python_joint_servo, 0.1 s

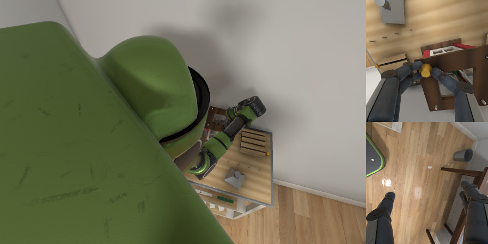R joints 21 -21 111 0 -105 0, 340 -317 110, 40 -15 -90, 85 -31 43, 126, tips 0 -75 146, 12 74 147, -12 74 147. L joints 21 16 87 -39 -107 -90, 498 448 207, 1 -3 -100, -52 85 -3, 16, tips 0 17 144, 12 -17 147, -12 -15 146. Torso joints 842. Base. Head 68 55. Camera 61 68 998, 22 54 -82, 93 -38 0
right.servo_j([0.359, -0.364, 1.936, 0.000, -1.828, -0.008])
right.gripper.move(0.126)
right.move_thumb(0.000, -0.075, 0.146)
right.move_index(0.012, 0.074, 0.147)
right.move_middle(-0.012, 0.074, 0.147)
left.servo_j([0.367, 0.280, 1.516, -0.686, -1.865, -1.570])
left.gripper.move(0.016)
left.move_thumb(0.000, 0.017, 0.144)
left.move_index(0.012, -0.017, 0.147)
left.move_middle(-0.012, -0.015, 0.146)
torso.move(0.842)
base.move(0.000, 0.000, 0.000)
head.move(1.181, 0.952)

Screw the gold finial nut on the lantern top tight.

right.servo_j([0.360, -0.365, 1.937, 0.000, -1.828, -0.009])
left.servo_j([0.360, 0.248, 1.562, -0.689, -1.778, -1.691])
left.gripper.move(0.000)
left.move_thumb(0.000, -0.002, 0.136)
left.move_index(0.012, 0.002, 0.140)
left.move_middle(-0.012, 0.000, 0.140)
